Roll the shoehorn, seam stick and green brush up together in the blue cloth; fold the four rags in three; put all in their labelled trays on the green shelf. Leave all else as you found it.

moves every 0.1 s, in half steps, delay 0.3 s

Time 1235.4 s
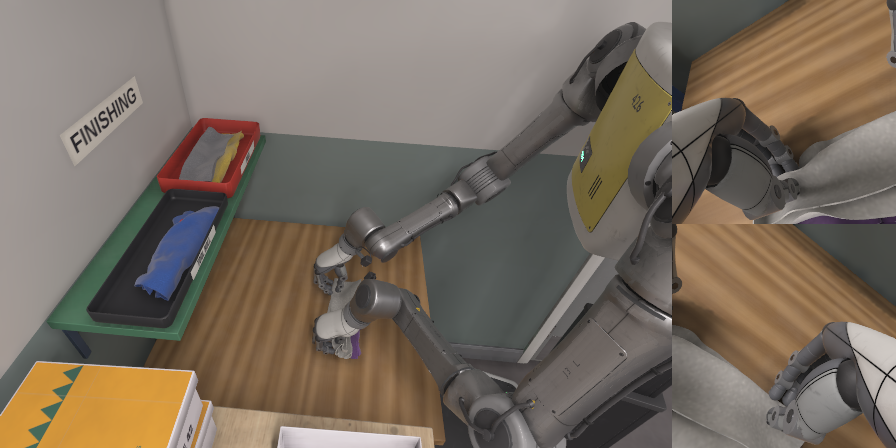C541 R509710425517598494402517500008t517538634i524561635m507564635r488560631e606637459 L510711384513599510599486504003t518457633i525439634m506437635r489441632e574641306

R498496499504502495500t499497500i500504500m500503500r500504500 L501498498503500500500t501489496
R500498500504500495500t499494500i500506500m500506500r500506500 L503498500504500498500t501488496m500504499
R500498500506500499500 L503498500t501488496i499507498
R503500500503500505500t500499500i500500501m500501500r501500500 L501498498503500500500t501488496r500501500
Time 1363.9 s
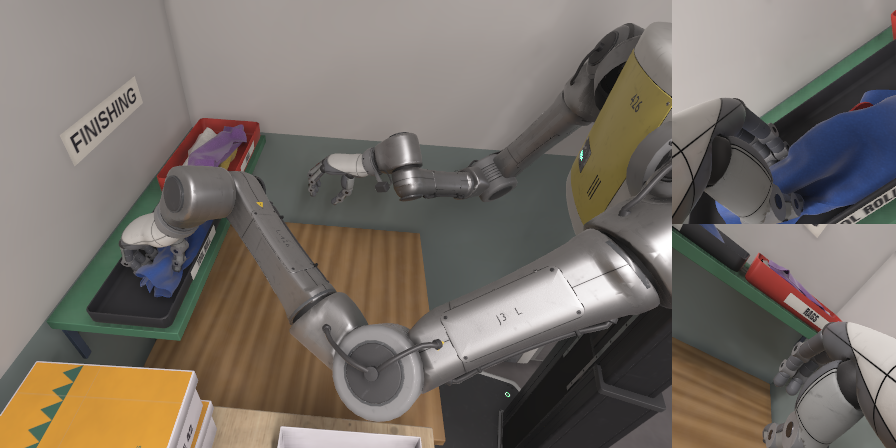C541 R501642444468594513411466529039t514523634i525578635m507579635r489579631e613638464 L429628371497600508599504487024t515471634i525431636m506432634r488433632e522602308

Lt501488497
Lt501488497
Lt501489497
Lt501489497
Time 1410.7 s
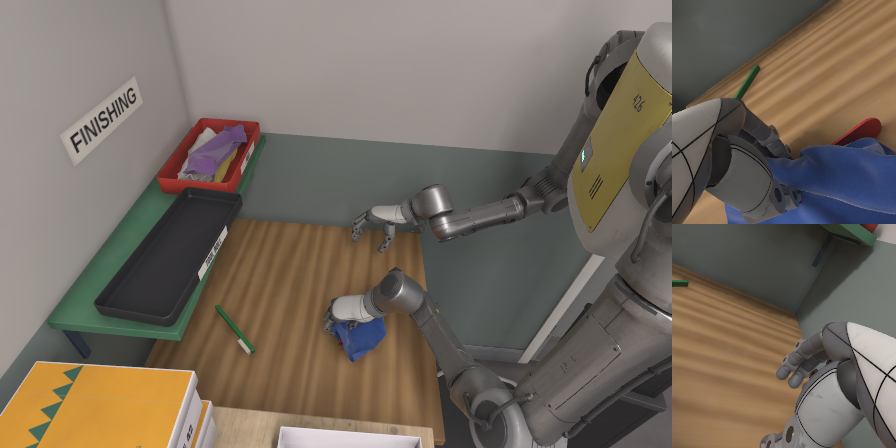C541 R534687449476597495412480543059t512514634i525589635m507589635r489589631e654644460 L516710394497600507599504487012t516464634i525436635m507435635r488435631e575642307

Lt501492498
Lt501491498
Lt501491498
Lt501491498
Lt501491498
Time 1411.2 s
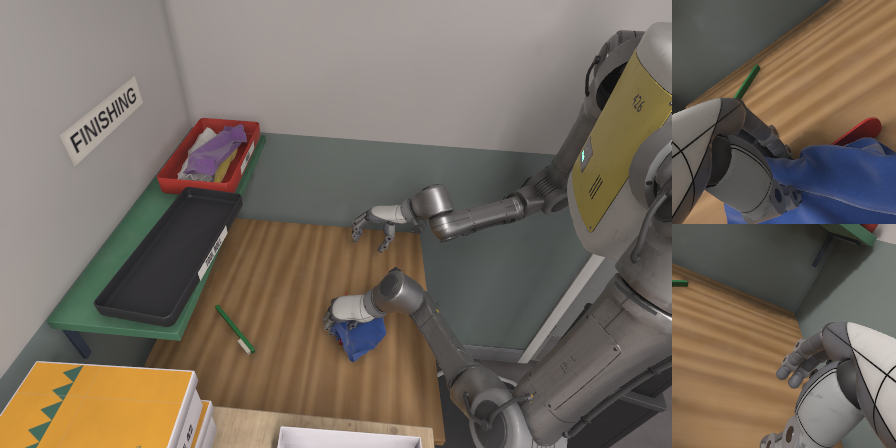C541 R534687449476597495412480543059t512514634i525589635m507589635r489589631e654644460 L516710394497600507599504487012t516464634i525436635m507435635r488435631e575642307

Lt501491497
Lt501491497
Lt501491497
Lt501492498
Lt501492498
Lt501492498
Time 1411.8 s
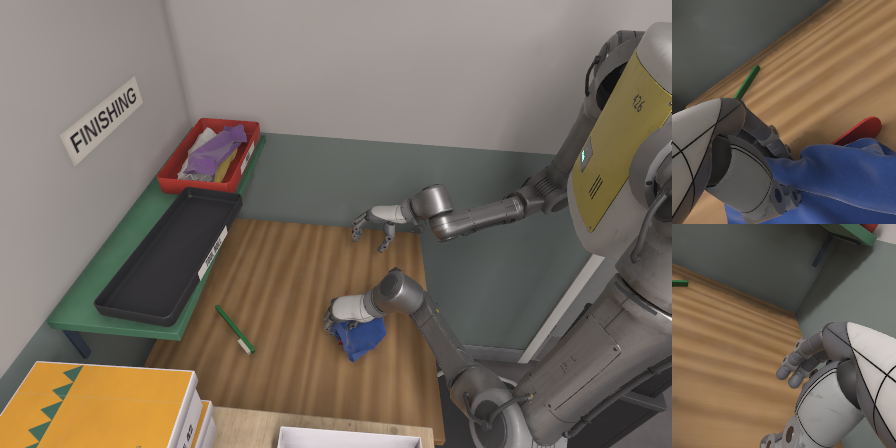C541 R534687449476597495412480543059t512514634i525589635m507589635r489589631e654644460 L516710394497600507599504487012t516464634i525436635m507435635r488435631e575642307

Lt501492498
Lt501492498
Lt501492498
Lt501492498
L501502498t500498499i500500499m499498500r500497500
L501504498t499507500i500492500m500491500r500490500
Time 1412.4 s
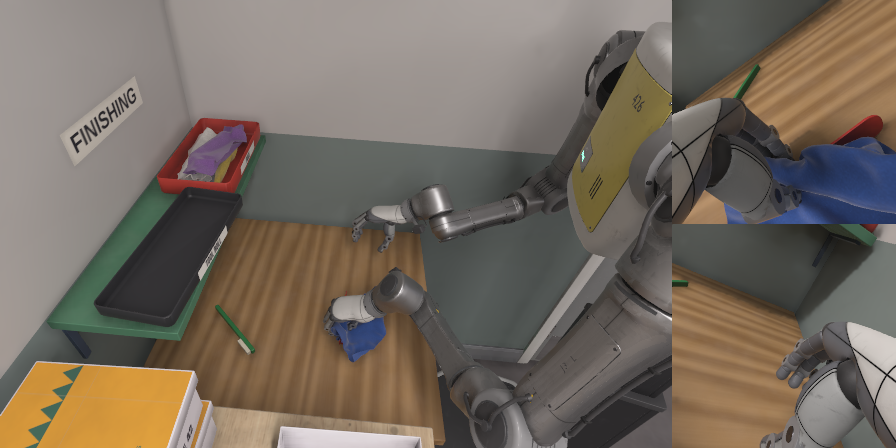C541 R534687449476597495412480543059t512514634i525589635m507589635r489589631e654644460 L516710394497600507599504487012t516464634i525436635m507435635r488435631e575642307

Lt498513500i500487500m500487500r500489500
Lt498513500i500488500m500489500r500490500
L502500501i500493500
L503498500t500500501i500501500m500501500r501500500
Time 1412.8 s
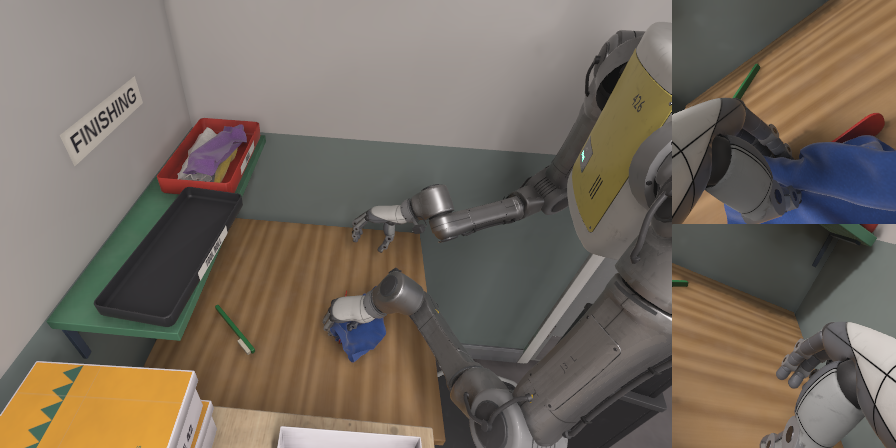C541 R534687449476597495412480543059t512514634i525589635m507589635r489589631e654644460 L516710394497600507599504487014t516464634i525435635m506434635r488433631e575642307

L501494498t500501500i500499500m500499500r500498500e491496498
L501486498t499504500i500495500m500495500r500495500
L501478498t499506500i500493500m500494500r500494500
L501472498i500496500
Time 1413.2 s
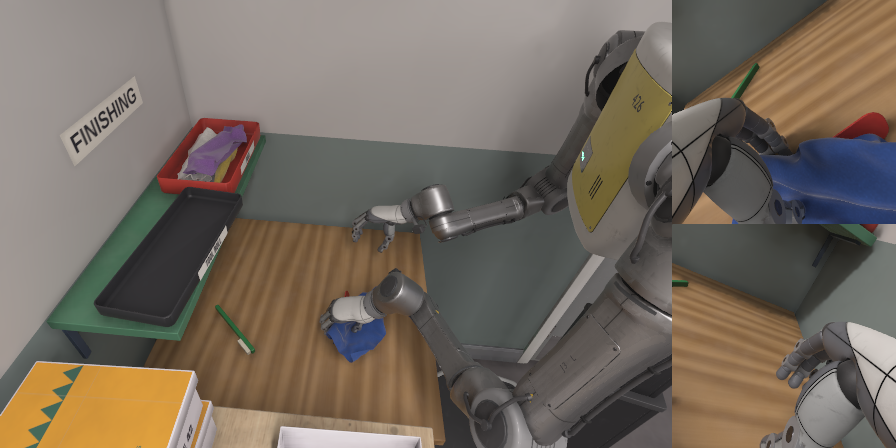C541 R534687449476597495412480543059t512514634i525589635m507589635r489589631e654644460 L516711394497600507599504487040t514477634i525422635m507421635r488421631e575642307

L501470498
L501466498
L503466492500502500500
L506468487499504502500
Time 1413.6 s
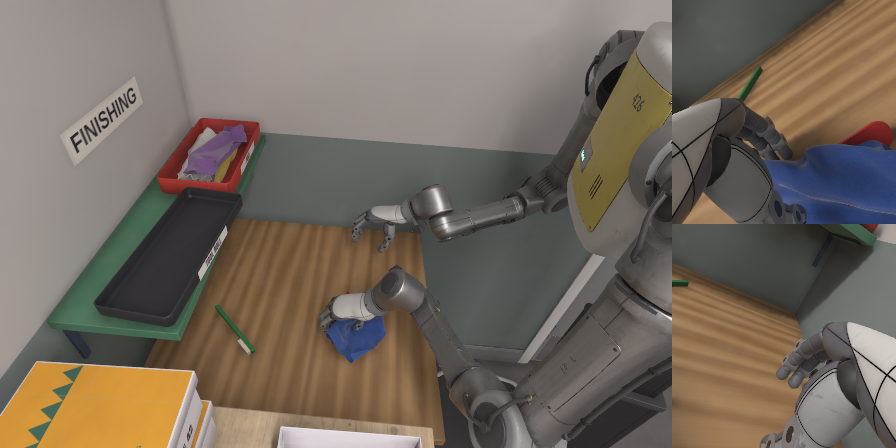C541 R534687449476597495412480543059t512514634i525589635m507589635r489589631e654644460 L516707394497600507599504487048t513481634i525417635m507417635r489417631e574641306

L509468476500504503500e495490468
L510464467500504503500
L511462457500504503500
L516462451499506502500
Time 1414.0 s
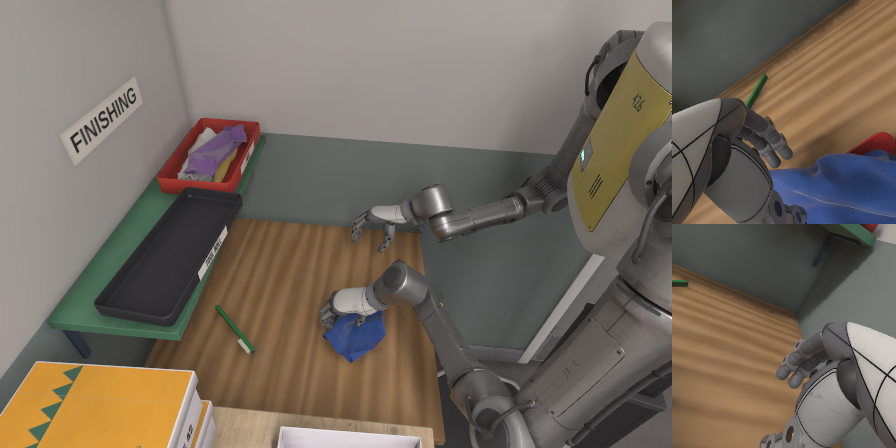C541 R534687449476597495412480543059t512514634i525589635m507589635r489589631e654644460 L516700393497600507599504486050t513482634i525417635m507417635r489416631e574640303

L518460445499506502500
L518458438500504503500
L522458433500504503500e511472427
L521460438
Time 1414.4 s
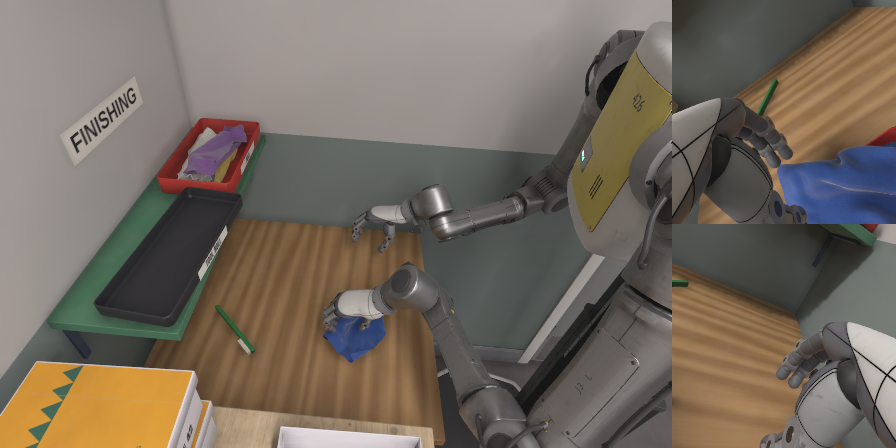C541 R534687449476597495412480543059t512514634i525589635m507589635r489589631e654644460 L518693385495600507598506482050t513482634i525417635m507417635r489416631e575638293

L513474461500502500500
hold
hold
hold
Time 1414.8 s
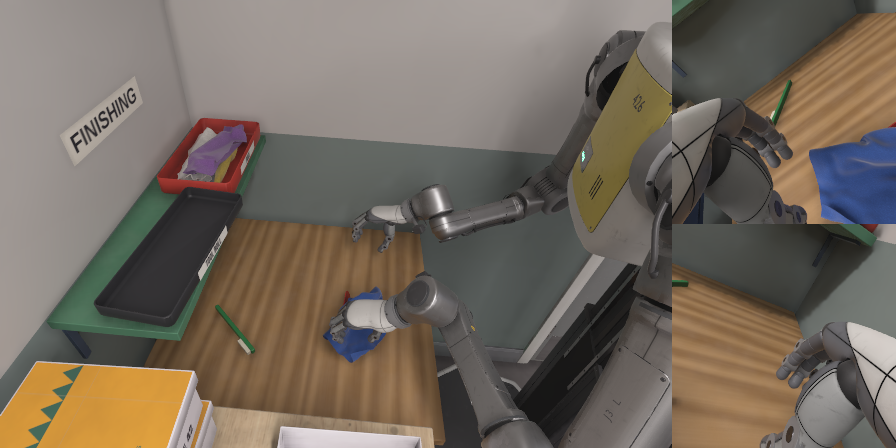C541 R534687449476597495412480543059t512514634i525589635m507589635r489589631e654644460 L522685373493599508598508479050t513482634i525417635m507417635r489416631e577632278

hold
R504500495500498500500t500501500m500499500 L503502500t500499500i500501500m500501500r500501500
R507508475500494497500t501504500i500496500m500496500r500496500 L503516505498502499500
R512520453501492493500i500495500m500495500r500495500 L506532512
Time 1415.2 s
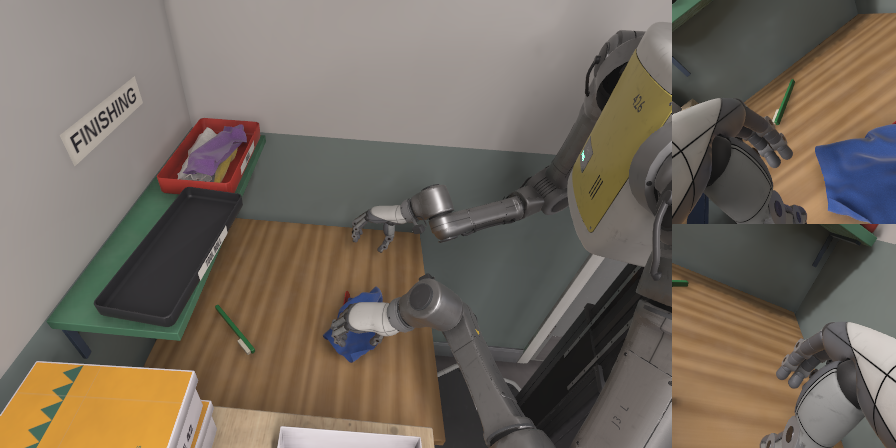C541 R534687449476597495412480543059t512514634i525589635m507589635r489589631e654644460 L523683370494599508597508479050t513482634i525417635m507417635r489416631e578631276

R513524442502490491500t500502500i500499500m500499500 L506540518498502499500
R512524443502488491500t500506499i499497500m500498500 L506540518500502497500
R511524447501488493500t500501500i500499500m500499500 L508538516500502497500e496508518
R511524450499488492500t500504499i500496499m500497499 L508536516500502497500
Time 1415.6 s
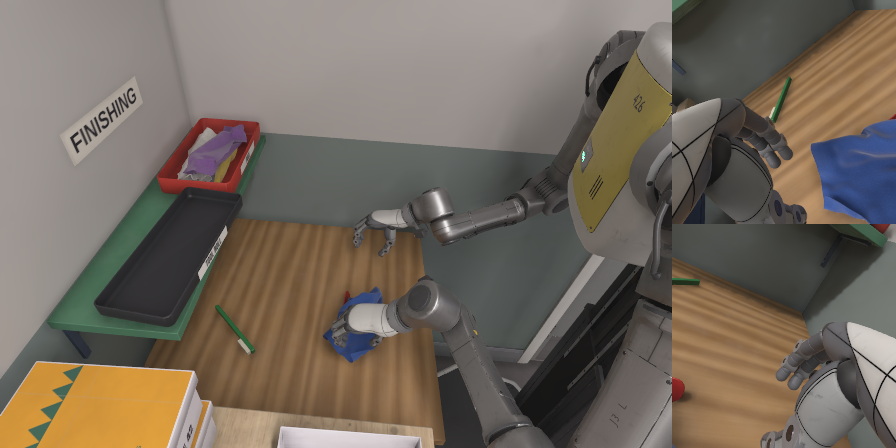C541 R534689446478597494410482540055t513516634i525587636m507586636r489587631e654644458 L523685371494600507597507478048t513482634i525417635m507417635r489417631e578632278

R509524456500490490500t500498500i500499500m500499500 L507534513
R508522461500488490500i500501500m500501500e482500501 L504532511500502497500
R508522468499488492500m500501500e482500506 L504530508
R507522475499488492500e484500508 L504528508500502497500
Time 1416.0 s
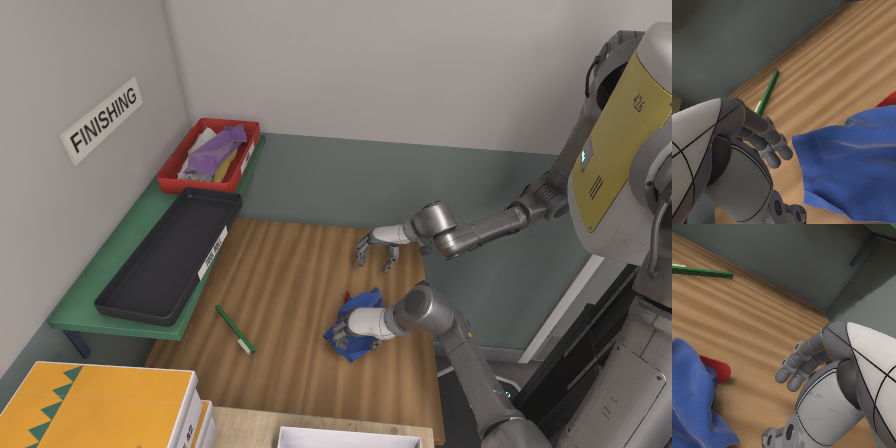C541 R537694434484599494406487533048t513519634i525584635m507584635r489584631e652645455 L524694374496600507597505477048t513481634i525417635m507417635r489417631e578635282

R504522482499490492500e480500510 L505526507
R503520490501490493500 L503524502498502499500
R504522495501494496500 L502522501
R501520498 L502520501
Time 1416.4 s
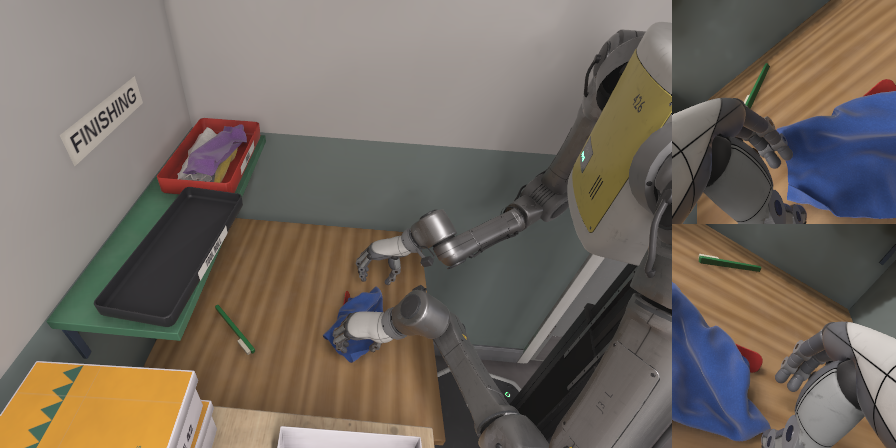C541 R538700426491599493403493525050t513518634i525584635m507584635r489584631e649646455 L525701377498600506597503476048t513481634i525417635m507417635r489417631e579636285

R501520498 L502518501
R501518498 L503516500
R503518500 L501516498
R502518501 L501516498
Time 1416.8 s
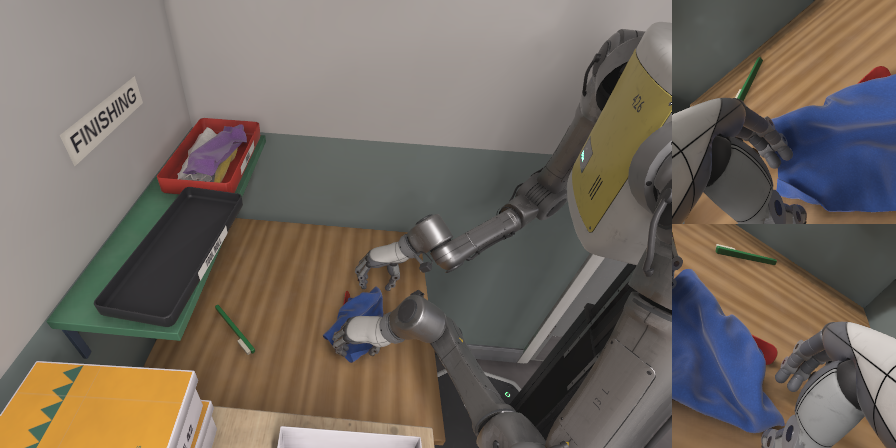C541 R539705424496600493402498519050t513518634i525584635m507584635r489584631e647646455 L525707377499600505597502475048t513481634i525417635m507417635r489417631e579637287

R502518501500500500500 L500514500
R502518501 L502512501
R501510498
L503504500
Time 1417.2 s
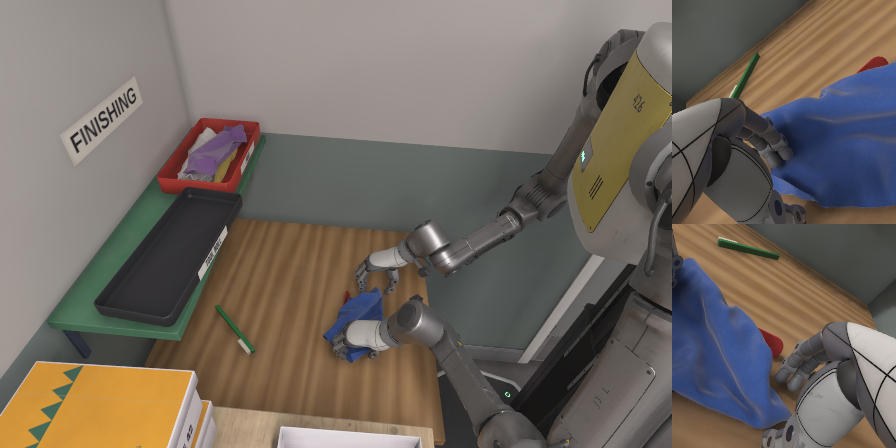C541 R539709424496600493402497519050t513518634i525584635m507584635r489584631e647646454 L525711377499600505597502475048t513481634i525417635m507417635r489417631e580638288

L503504500t500499500
hold
Rt500502500i500499500m500499500r500498500 Lt500498500i500501500m500501500r500502500
Rt500501500m500500501r500496500 Li500501500m500500501r500504500
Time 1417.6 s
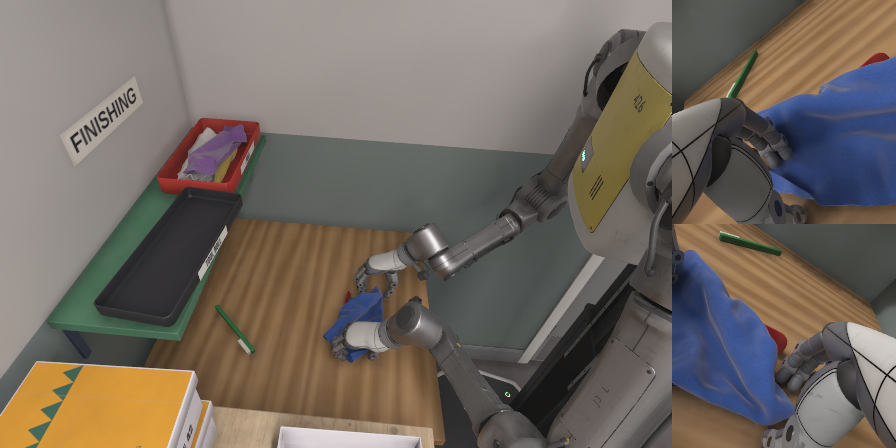C541 R539712424496600493402498519050t513518634i525584635m507584635r489584631e646646453 L525712377499600505597502475048t513482634i525417635m507417635r489417631e580638289

Rt500505500i500497500m500499500r500495500 L503504500502500501500t500493499i500503500m500502500r500505500
R502500501500500503500t500501500i500499500m500499500r500499500 Lt501486498i500506499m500504499r500504500
Rt501504500i500496500m500495500r500497500 L503504500500500503500t501485498i500507499r500503500
R503500500500500503500t501504500i500495500m500492500r500495500 Lt501483496i499509498m500506499r500503500
Rt501505500i500494500m500494500r500493500 L503502500500500503500t501484496i499510498m500507499r500504500
R502500501500500503500t501508500i500493500m500495500r500495500 L503502500502500504500t500488497m500506500r500504500e498498499
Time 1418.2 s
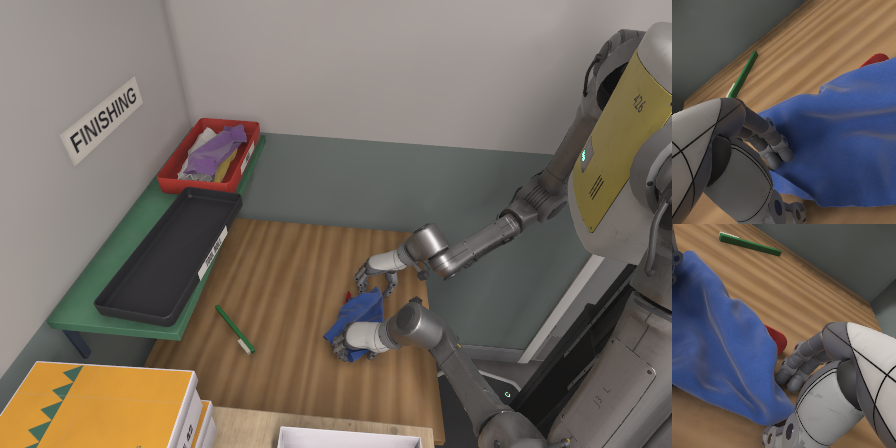C541 R539712424496600493402497519045t514521634i525582635m507583635r489580631e647646453 L525712377499600506597502475040t514477634i525421635m507419635r489422631e580638288

Rt502509500m500495500r500495500 L503500500t499492499i500506500m500506500r500504500
R503500500500500503500t501504500i500495500m500495500r500496500 Lt499495499i500505500m500505500r500504500
R501500498t501504500i500496500m500495500 Lt499495499i500505500m500505500r500505500
Rt500504499m500499499r500496500 Lt499495499i500505499m500505500r500505500
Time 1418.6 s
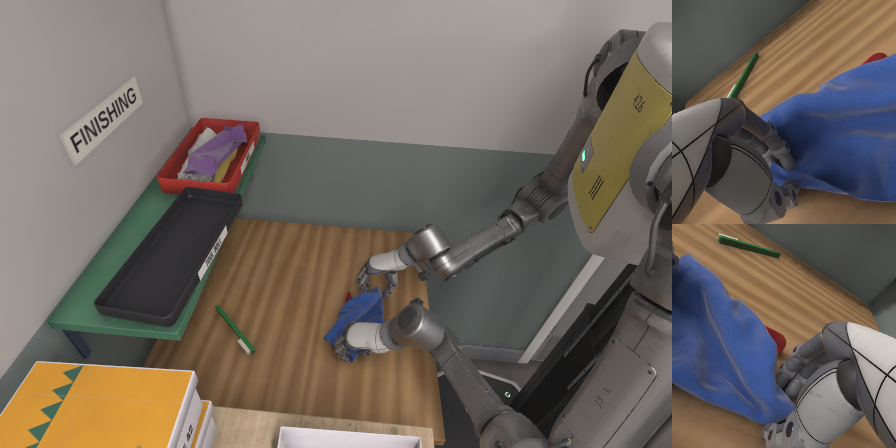C541 R539712424495600493402496519036t514524634i525576635m507576635r489574632e647646453 L525712377497600506597504475014t517459630i524431633m507426633r489426631e581638288

Rt501513497i499494498m500497499r500496500 Lt499495499i500505499m500504500r500505500
Rt502520494i499490497m500495498r500496500 Lt499497500m500503500r500504500
Rt501518494i499490497m500494498 Lt498501501i500502500r500504500
Rt500511496r500498500 Lt498504502i500500501m500500501
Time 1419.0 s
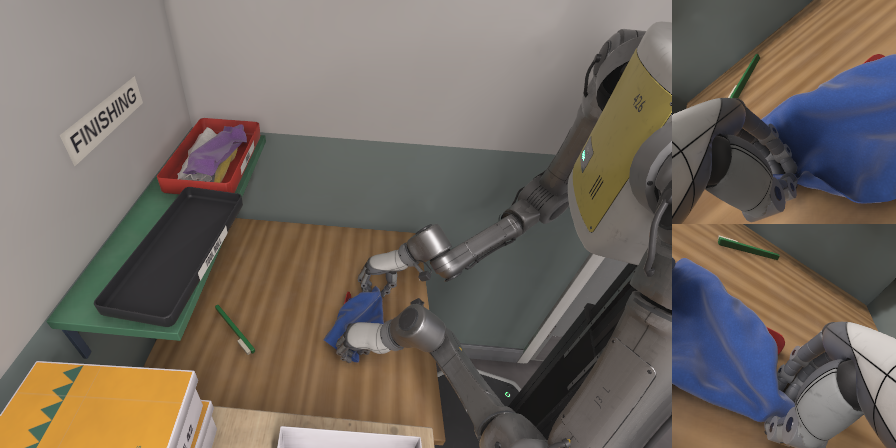C541 R539712424493600493402495519023t515531634i525570635m507569635r489569632e648646453 L525712377496600507597505475000t519452629i524438633m507433633r489432631e580638288

Rt499504499m500498500r500497500 Lt498505502r500502500
Rt498496502i500501501m500500501 L503500500t498506502i500499501r500502500
Rt498494502r500498500 Lt499505502i500499501m500500501
Rt498494503i500501501m500501501r500498500 Lt499504501i500498500
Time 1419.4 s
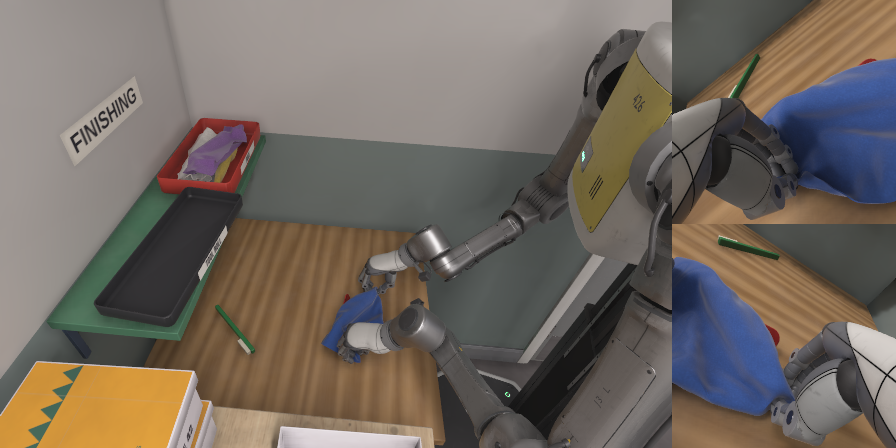C541 R539712424493600493402495519000t518547630i524562633m507564633r489565632e648646453 L525712377496600507597505475000t518453631i524438634m507436633r489437632e580638288

Rt499496502i500501501 Li500499500r500501500
Rt499497502 Lt499503501
Rm500499500r500498500 Lt499503501
Lt499503501
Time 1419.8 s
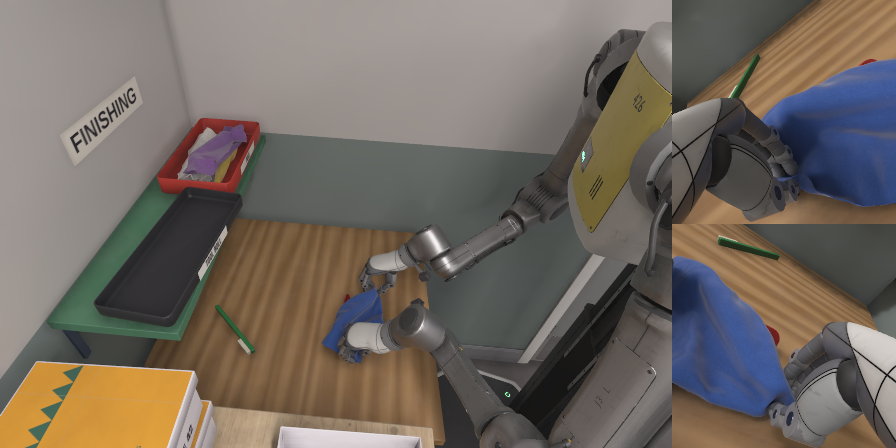C541 R539712424493600493402495519006t517542632i524563634m507564634r489562632e648646453 L525712377496600507597505475005t517458633i524437635m507436634r489439631e581638288

Rt500499500m500500501r500500499 Li500499501m500499501r500499500
R502498501502500501500i501501501r500504500 L503502500500500503500r500496500
R503498500500500503500i501500501m500500501 Lt499502501r500498500
R503500500500500503500m500499500r500501500 L503502500500500503500t500494498i500505498m500501499r500501500
R503500500500500503500r500498500 Lt501486496i499509497m500504499r500503500
R502500501500500503500t500506498i499495498m500498499r500495500 L503502500500500503500t501483493i499510496m500505498
